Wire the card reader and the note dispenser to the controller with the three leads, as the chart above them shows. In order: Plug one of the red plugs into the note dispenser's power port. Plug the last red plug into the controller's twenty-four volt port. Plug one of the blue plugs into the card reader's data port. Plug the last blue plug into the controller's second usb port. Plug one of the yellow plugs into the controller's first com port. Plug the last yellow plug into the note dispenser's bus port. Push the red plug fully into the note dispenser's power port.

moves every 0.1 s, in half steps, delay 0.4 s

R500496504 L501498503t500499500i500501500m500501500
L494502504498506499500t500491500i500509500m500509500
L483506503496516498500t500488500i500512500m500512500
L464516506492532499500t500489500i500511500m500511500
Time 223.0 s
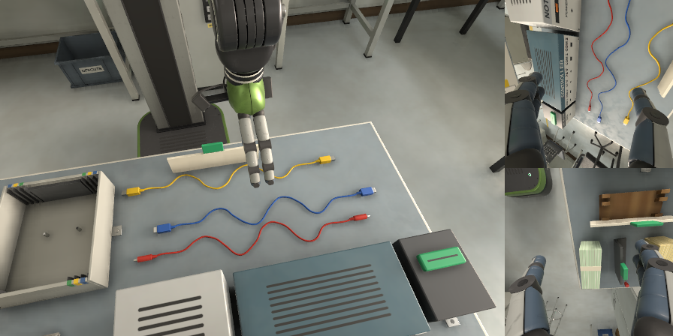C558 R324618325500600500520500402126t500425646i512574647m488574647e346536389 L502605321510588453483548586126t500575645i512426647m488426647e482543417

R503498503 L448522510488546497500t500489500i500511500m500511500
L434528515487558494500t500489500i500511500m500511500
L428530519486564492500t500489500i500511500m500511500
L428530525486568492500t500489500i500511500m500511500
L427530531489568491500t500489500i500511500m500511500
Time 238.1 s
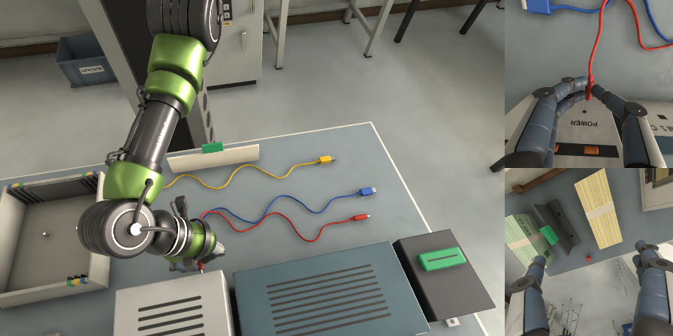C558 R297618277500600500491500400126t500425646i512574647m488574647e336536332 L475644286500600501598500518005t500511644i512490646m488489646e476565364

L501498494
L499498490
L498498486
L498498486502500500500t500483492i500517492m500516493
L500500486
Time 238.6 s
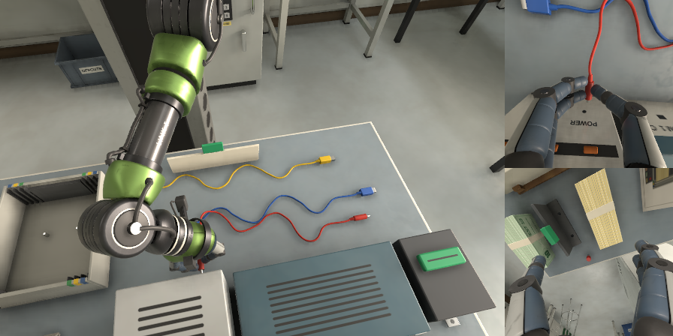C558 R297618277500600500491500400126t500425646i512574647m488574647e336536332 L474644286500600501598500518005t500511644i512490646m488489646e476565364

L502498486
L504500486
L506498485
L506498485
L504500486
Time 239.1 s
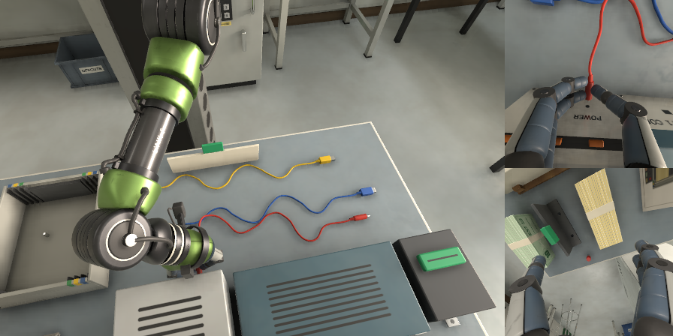C558 R297618277500600500491500400126t500425646i512574647m488574647e336536332 L474644282500600502598500518005t500511644i512490646m488490646e475564360

L504500486
L504500484
L504500482
L504498480
L504498480
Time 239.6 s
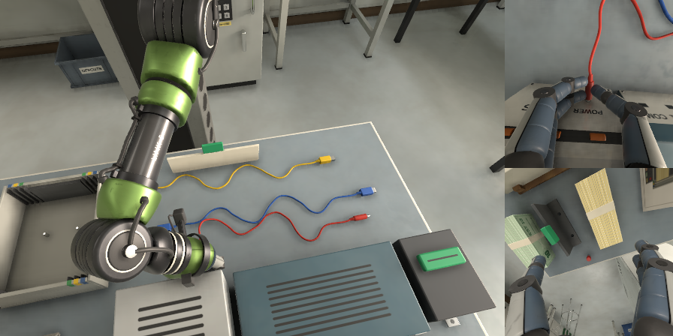C558 R297618278500600500491500400126t500425646i512574647m488574647e336536332 L475644279500600502598500518005t500511644i512490646m488490646e475563356

Lt500481491i500515493m500515493
hold
hold
hold
L503498488
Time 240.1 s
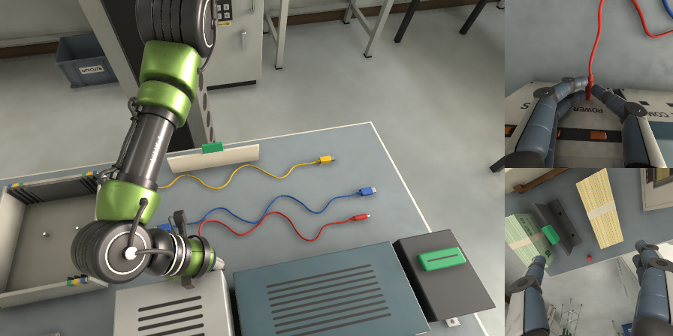C558 R297617278500600500491500400126t500425646i512574647m488574647e336536332 L475645279500600501599500517004t500511644i512490646m488490646e475563355

L501498494
L500498498
L500498502
hold
hold
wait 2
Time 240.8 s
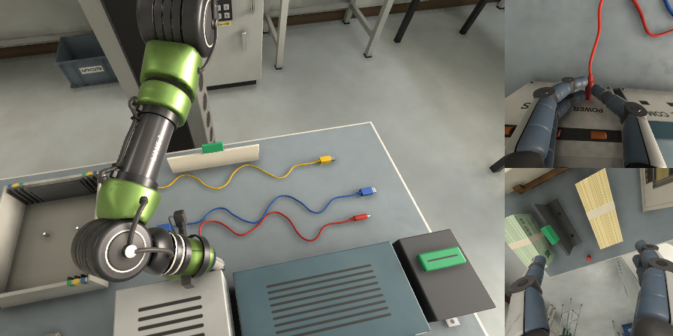C558 R297618277500600500491500400126t500425646i512574647m488574647e336536332 L475644279500600501599500517004t500511644i512490646m488490646e475563356

hold
hold
Lt500490496i500508497m500508497
Lt500501500i500501500m500501500
Lt500501500i500499500m500499500
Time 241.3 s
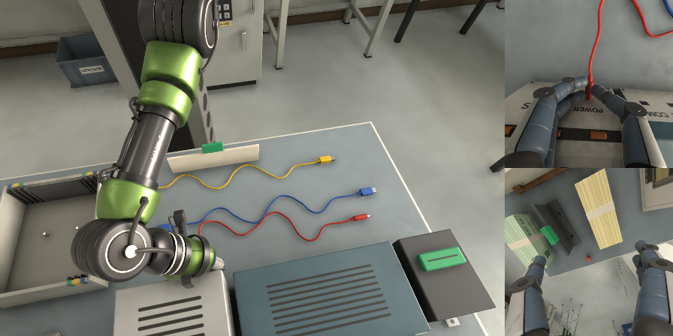C558 R297618278500600500491500400126t500425646i512574647m488574647e336536332 L475644279500600501598500517004t500511644i512490646m488490646e475563357

Lt500502500i500497500m500497500
Lt500503500i500496500m500496500
Lt500507500i500491500m500492500
Lt500509501m500491500
Lt500505501m500491500
Lm500493500
hold
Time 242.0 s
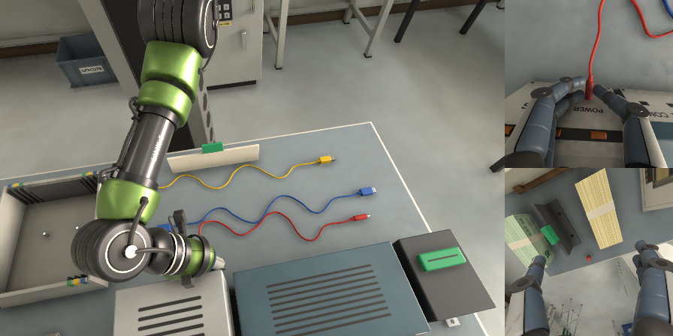C558 R297618278500600500491500400126t500425646i512574647m488574647e336536332 L475644279500600501598500517012t500515645i512486647m488486646e475563357

hold
Lm500499500
L501490506500498500500m500501500
L502476514500496500500
L512466534500486500500m500502500
L529466560500470502500m500502500
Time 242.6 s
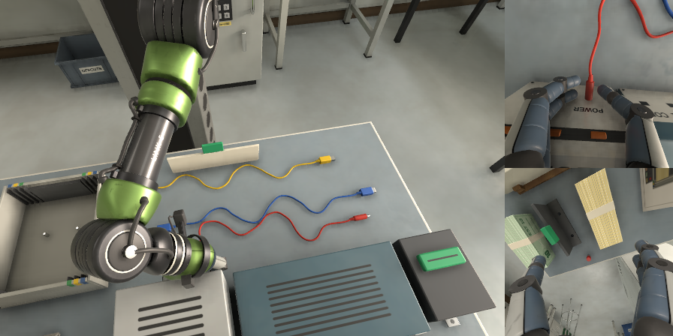C558 R297618278500600500491500400126t500425646i512574647m488574647e336536332 L475644279500600501598500517026t500521646i512479647m488476646e475563356

L553472577500452502500m500502500
L577482580500442502500m500502500
L597488566498440502500
L613494550498442502500
L621496535498444500500
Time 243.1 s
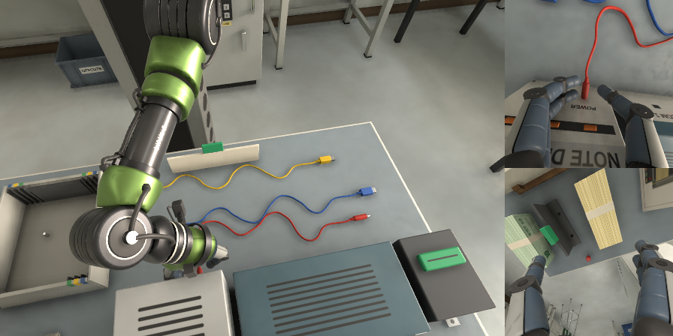C558 R297618277500600500491500400126t500425646i512574647m488574647e336536332 L477639285499600500596500528026t500521646i512479647m488478646e478566365

L625498530500446500500
L626498528498448498500
L628496528498448498500
L627496530498448498500
L627496530498448498500
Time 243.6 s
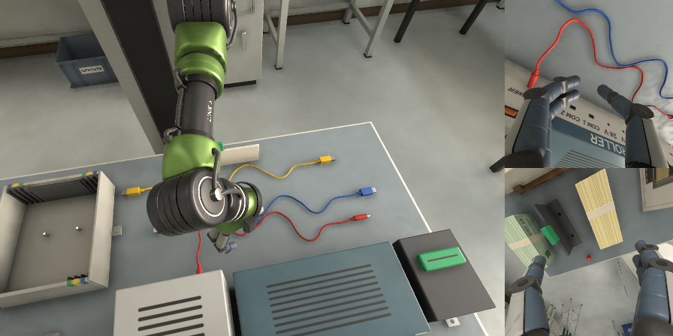C558 R297618278500600500491500400126t500425646i512574647m488574647e336536332 L497637297498600498577503564025t500521646i512479647m488479646e481567372

L625496530498448498500
L626496528498448498500
L626496528498448498500
L626496528498448498500
L624496527499448496500
